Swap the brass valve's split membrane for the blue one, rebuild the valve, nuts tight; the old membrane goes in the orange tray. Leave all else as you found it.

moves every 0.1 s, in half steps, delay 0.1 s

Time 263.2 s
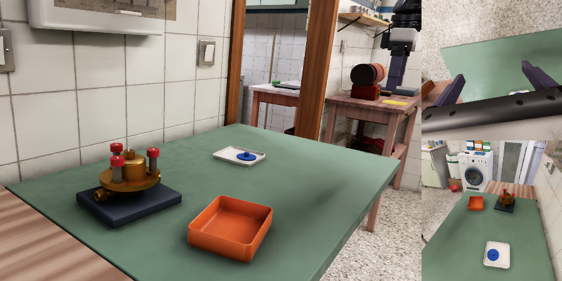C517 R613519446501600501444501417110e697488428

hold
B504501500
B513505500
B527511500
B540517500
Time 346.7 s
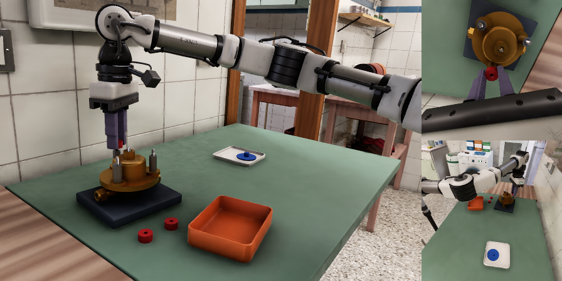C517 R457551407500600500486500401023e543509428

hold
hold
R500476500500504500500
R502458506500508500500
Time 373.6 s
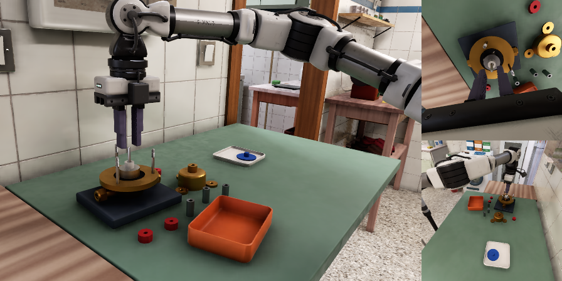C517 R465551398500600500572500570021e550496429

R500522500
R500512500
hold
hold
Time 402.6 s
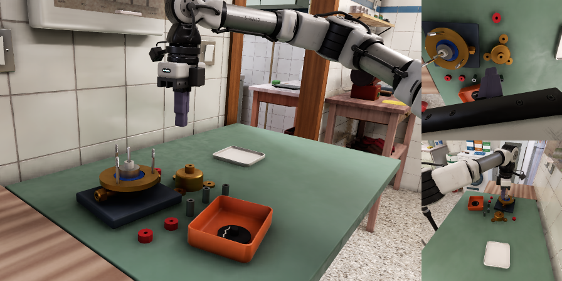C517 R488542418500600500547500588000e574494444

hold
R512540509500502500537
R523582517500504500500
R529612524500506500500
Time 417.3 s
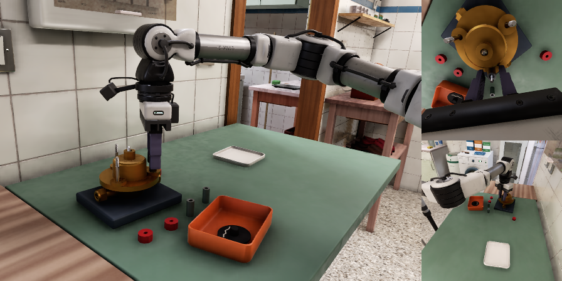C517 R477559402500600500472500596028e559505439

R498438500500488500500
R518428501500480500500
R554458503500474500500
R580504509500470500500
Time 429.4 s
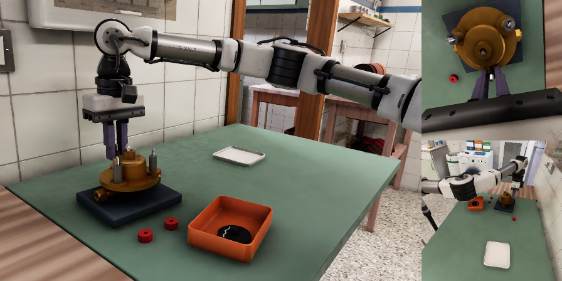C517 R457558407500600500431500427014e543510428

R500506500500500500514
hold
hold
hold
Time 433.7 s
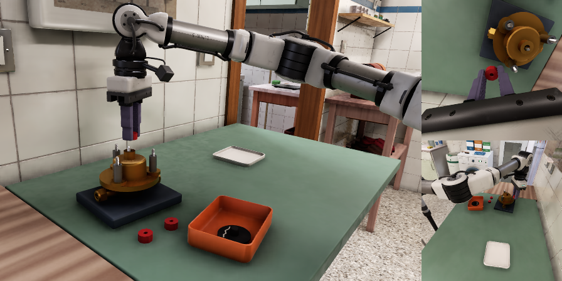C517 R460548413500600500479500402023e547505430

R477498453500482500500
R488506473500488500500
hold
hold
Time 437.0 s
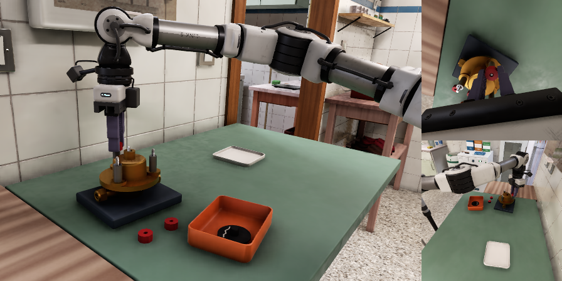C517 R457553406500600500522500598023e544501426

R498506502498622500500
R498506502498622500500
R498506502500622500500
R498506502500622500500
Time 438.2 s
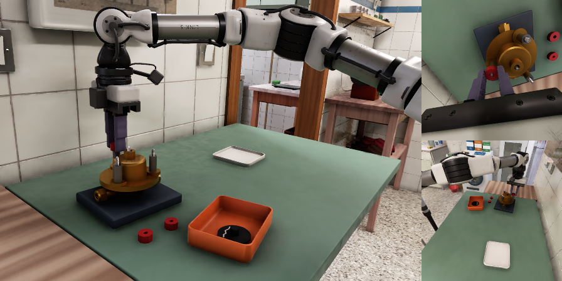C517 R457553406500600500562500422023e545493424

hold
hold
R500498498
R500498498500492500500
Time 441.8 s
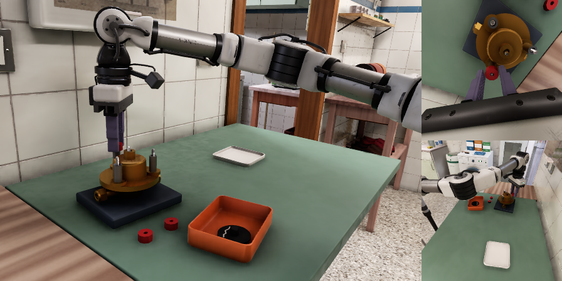C517 R457553406500600500502500400023e543508427

hold
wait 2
R500500500500546500500
R500500500500592500500
R500500500500618500500
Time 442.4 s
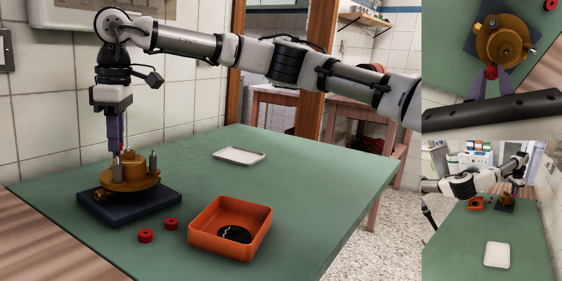C517 R457553407500600500483500402023e543508427

R500500500500620500500
R500500500500620500500
R500500500500620500500
R500500500500620500500
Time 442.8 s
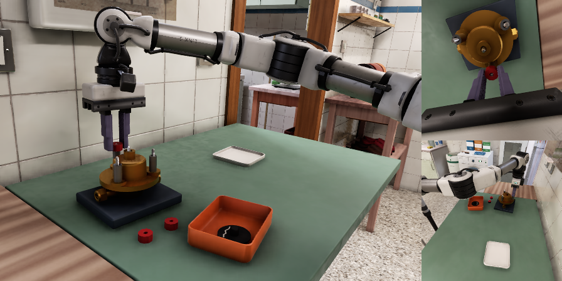C517 R457553407500600500416500446023e544506427

R500500500500620500500
R500500500500620500500
R500500500500622500500
R498500500500622500500
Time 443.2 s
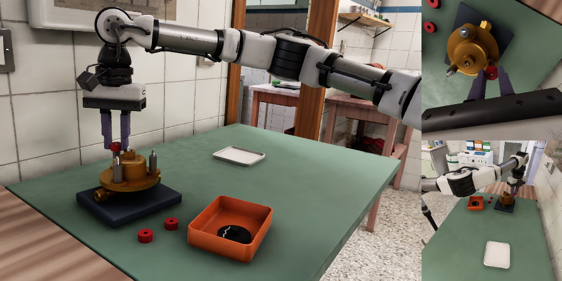C517 R457553407500600500403500526023e544504427

R498500500500620500500
R498500500500620500500
R498500500500620500500
R498500502500620500500
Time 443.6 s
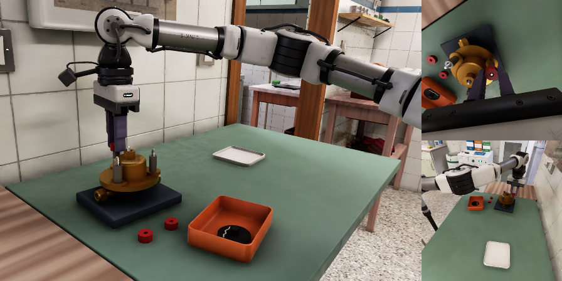C517 R457553406500600500455500589023e544502427

R498500502498620500500
R498500502498622500500e498494498
R498500502500622500500
R498500502500622500500
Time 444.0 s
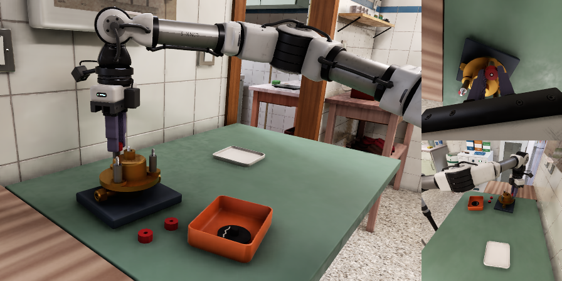C517 R457553406500600500536500593023e545500426

R498500502500620500500
R498500502500620500500
R498500504500620500500
R498500504500622500500
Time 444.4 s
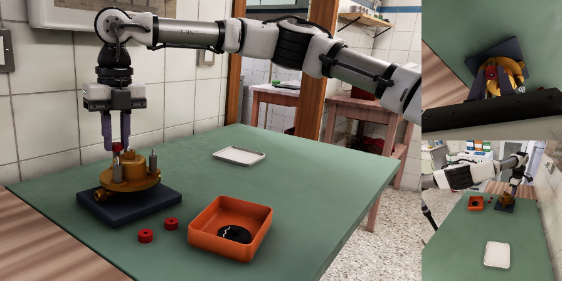C517 R457553406500600500593500536023e545497426

R498500504500622500500
R500500504500620500500
R500500504500616500500
R500500504500600500500
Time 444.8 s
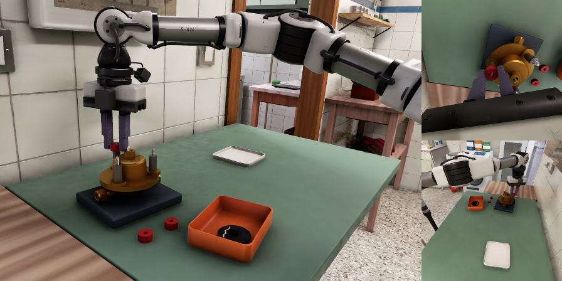C517 R457553406500600500590500456023e545494424

R500500504500578500512
R500500504498544500500
R500500504498518500500
hold
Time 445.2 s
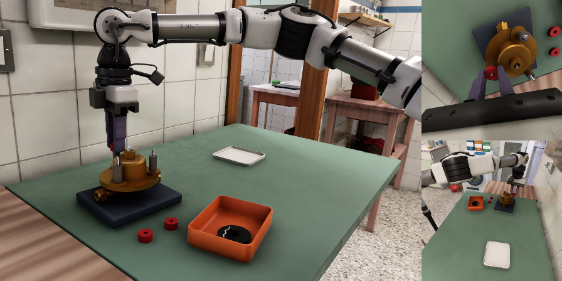C517 R457553406500600500561500421023e545493424

hold
hold
R500500500500492500500
R500500500500454500500
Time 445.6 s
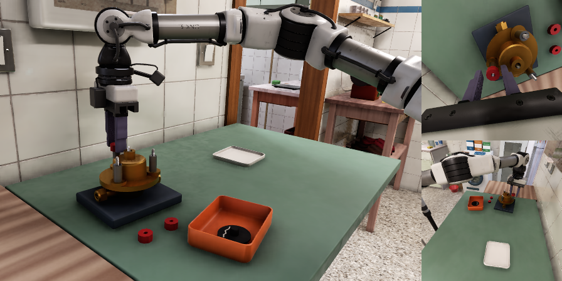C517 R457553407500600500560500420035e545493424

R500500500500410500500
R500500498500384500500
R500500498502380500500
R500500498502380500500
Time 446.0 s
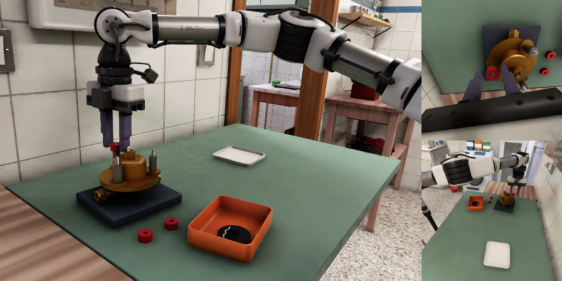C517 R457553407500600500595500469035e545496425

R500500500500380500500
R500500500500380500500
R500500502500380500500
R500500500500380500500
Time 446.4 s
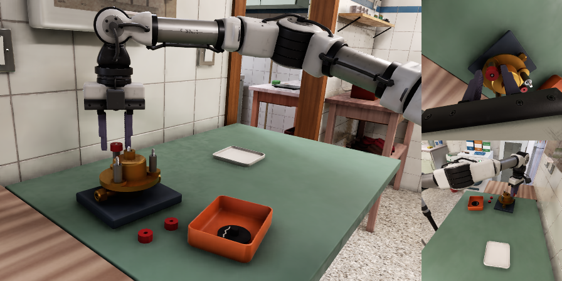C517 R457553407500600500587500550035e545499426

R500502500500380500500
R500500498500380500500
R500500500500380500500
R500500500500380500500
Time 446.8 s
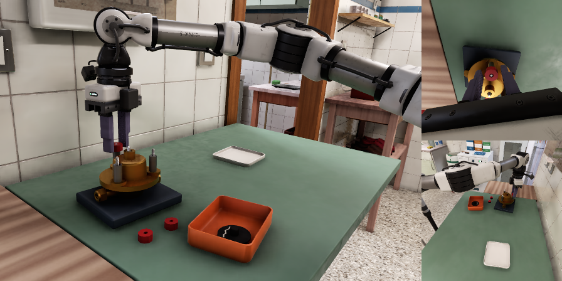C517 R457553407500600500522500598035e544501426

R500500500500378502500
R500500500500378502500
R500500500500380500500
R500500500500380500500
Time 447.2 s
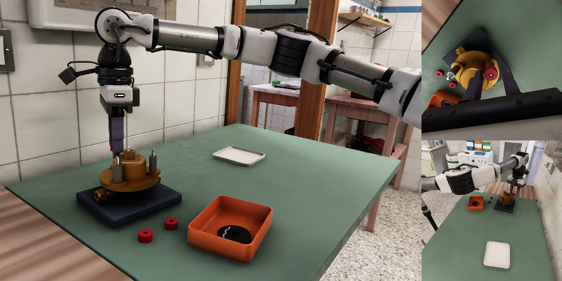C517 R457553407499600500442500581035e544504427

R500500500500380500500
R500500500500380500500
R500500498500380500500
R500502500500380500500
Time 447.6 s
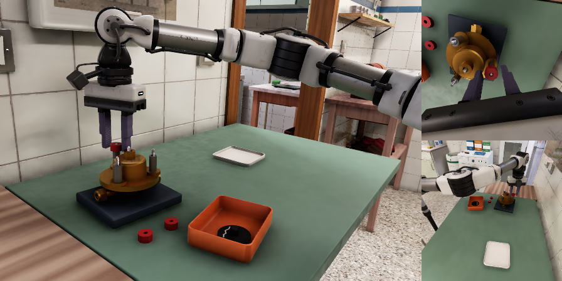C517 R457553407500600500401500512035e544505427

R500502500500380500500
R500500500500380500500
R500498498500380500500
R500500500500380500500
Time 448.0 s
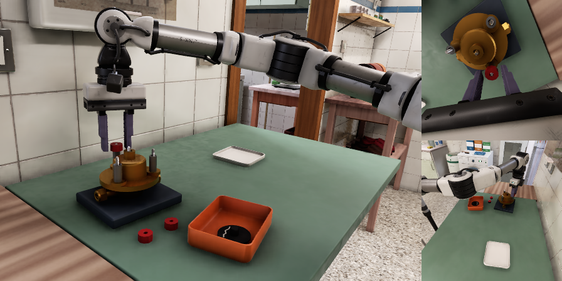C517 R457553407500600500424500435035e544507427

R500500500500384500500
R500500500500404500500
R500500500500428500465
R500500500500458500500
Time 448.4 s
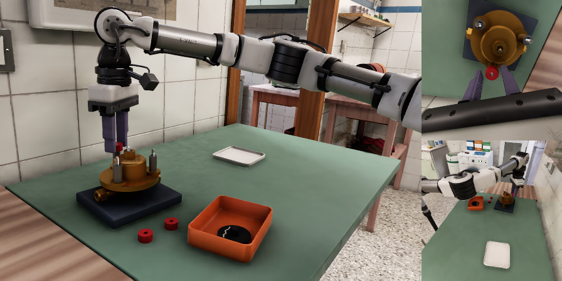C517 R457553407500600500487500401035e543508427

R500500500500478500500
hold
hold
hold
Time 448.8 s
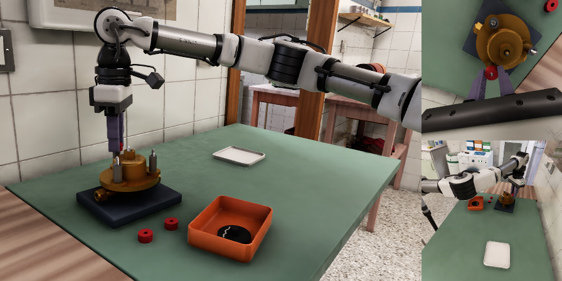C517 R457553406500600500502500400023e543508427

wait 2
R500500500500546500500
R500500500500592500500
R500500500500618500500
R500500502500620500500
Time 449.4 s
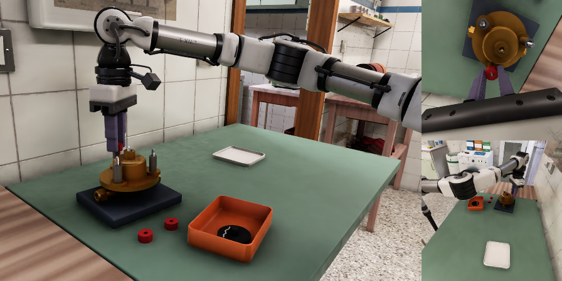C517 R457553407500600500463500407023e544507427

R500500502500622500500
R500500500500622500500
R500500500500620498500
R500500500500620498500
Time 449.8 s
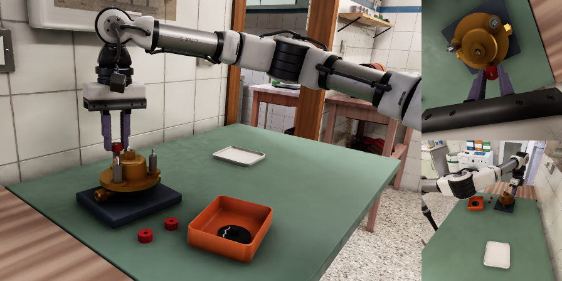C517 R457553407500600500406499465023e544506427

R500500500500620498500
R500500500500620498500e498498498
R498500502500620498500
R498500500500620498500
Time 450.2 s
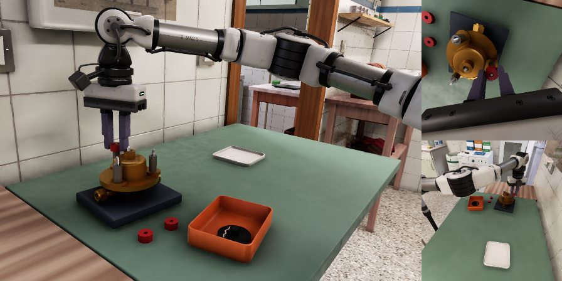C517 R457553407500600500411500546023e544505427

R498500502500622500500
R498500500500622500500
R498500502500620500500
R498500502500620500500
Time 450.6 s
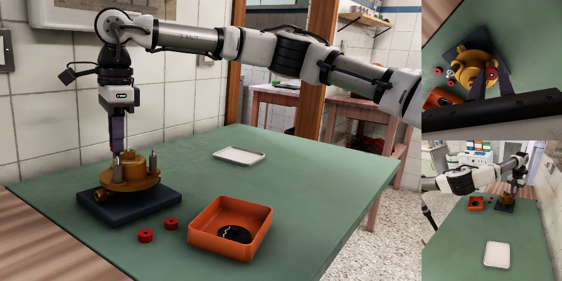C517 R457553406500600500475500597023e544503427

R498500502500620500500
R498500502500622500500
R498500502500622500500
R498500502500620500500
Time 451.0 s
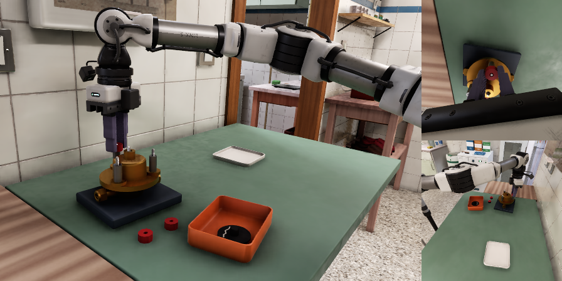C517 R457553406500600500555500584023e545500426

R498500502500620500500
R498500502500620500500
R498500502500622500500
R498500504500620500500
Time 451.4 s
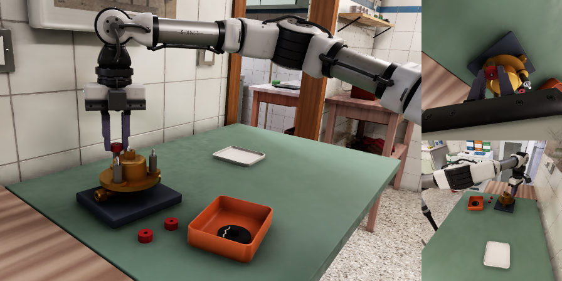C517 R457553406500600500599500516023e545497426

R500500504500620498500
R500500504500618498500
R500500504500602500500
R500500504500578500512
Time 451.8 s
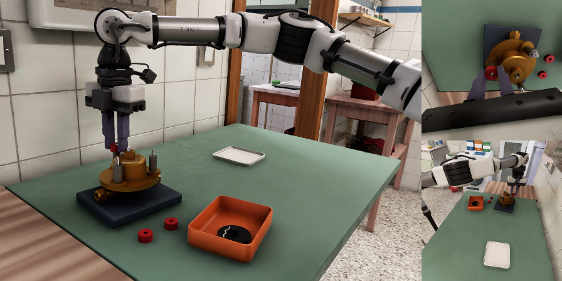C517 R457553406500600500579500439023e545494425

R500500504500544500500
hold
hold
hold
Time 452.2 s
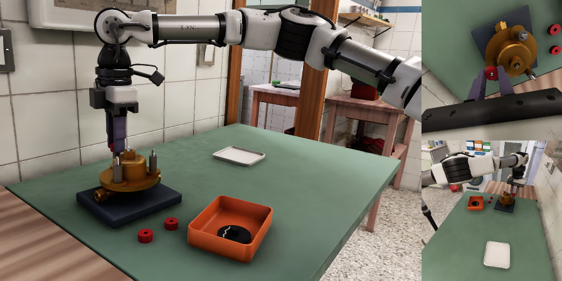C517 R457553406500600501560501420030e545493424

R500500500
R500500498498492500500
R500500498500454500500
R500500500500412500500
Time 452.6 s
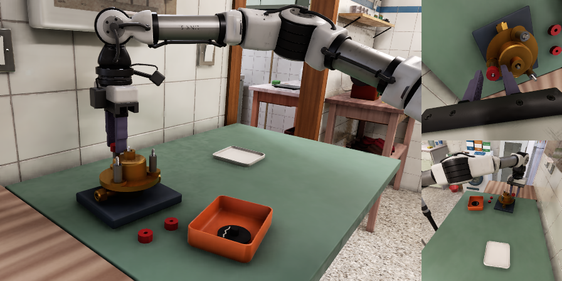C517 R457553407500600500564500423035e545494425

R500500500500386500500
R500500500500380500500
R500500500500378500500
R500502498500380500500
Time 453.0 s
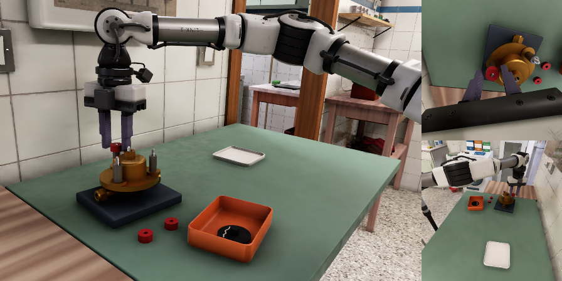C517 R457553407500600500599500489035e545497426

R498500500500380500500
R500500498500380500500
R500500500500380502500
R500500500500380502500
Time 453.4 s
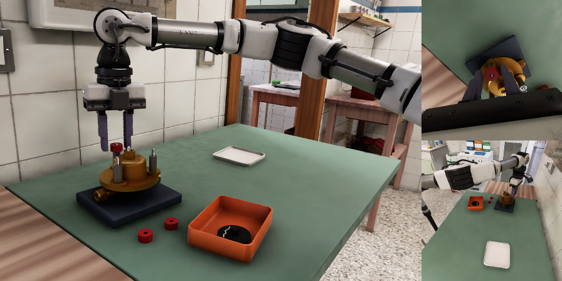C517 R457553407500600500575500566035e544500426

R500500500500380500500
R500500500500380500500
R500500498500378500500
R500500500500378502500
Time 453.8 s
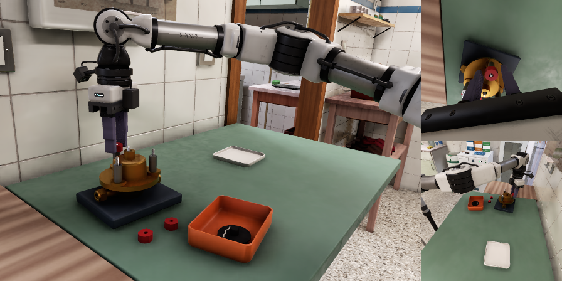C517 R457553407500600500501500600035e544502427

R500500500500380502500
R500500500500380500500
R500500500500380500500
R500500500500380500500
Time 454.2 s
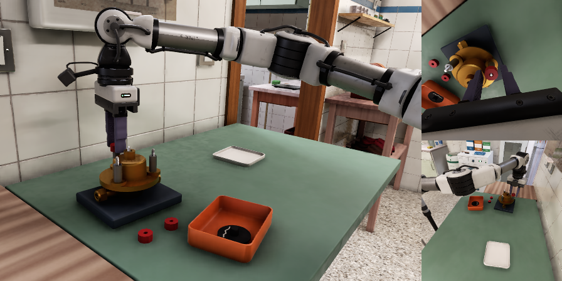C517 R457553407500600500426500568035e544504427

R500500500500380500500
R500502500500380500500
R500502500500380500500
R500500500500380502500
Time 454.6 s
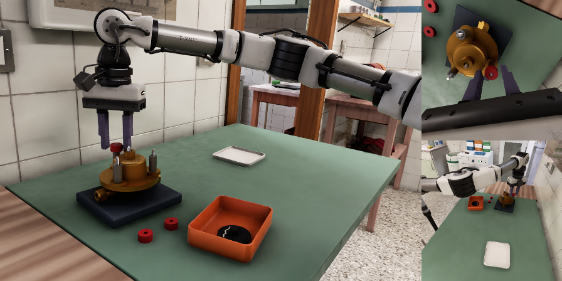C517 R457553407500600500400500491035e544506427

R500498500500380502500
R500500500500380500500
R500500500500380500500
R500500500500384500500
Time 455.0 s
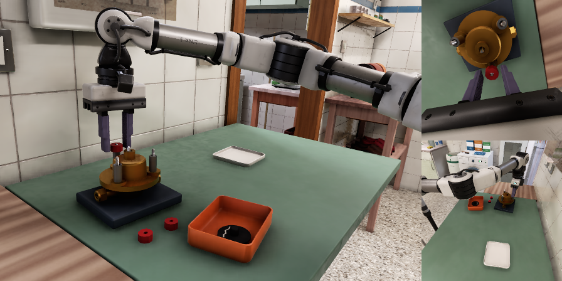C517 R457553407500600500439500420035e544508428

R500500500500404500500
R500500500500428500465
R500500500500458500500
R500500500500478500500
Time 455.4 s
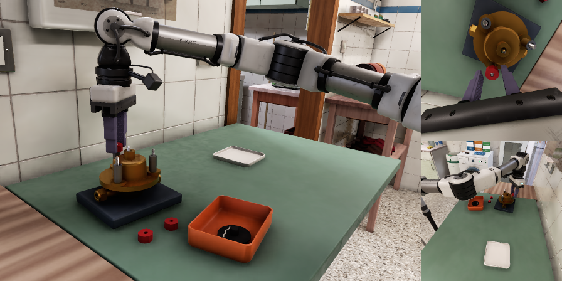C517 R457553407500600500496500400035e543508428

hold
hold
hold
hold
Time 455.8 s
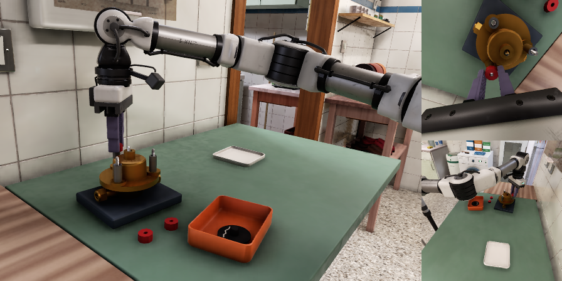C517 R457553406500600500502500400023e543508428

hold
R500500500500534500500
R500500500500568500500
R500500500500598500500
R500500500500612500500
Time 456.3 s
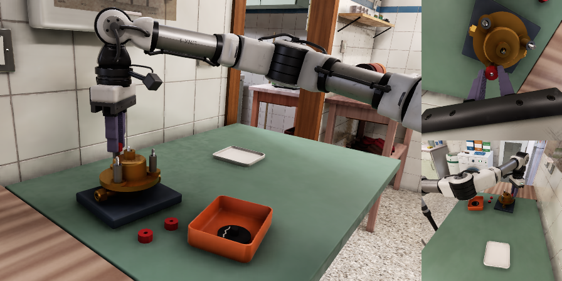C517 R457553407500600500472500404023e544508428

R500500500500618498500
R500500500500620498500
R500500500500620498500
R500500500500620500500
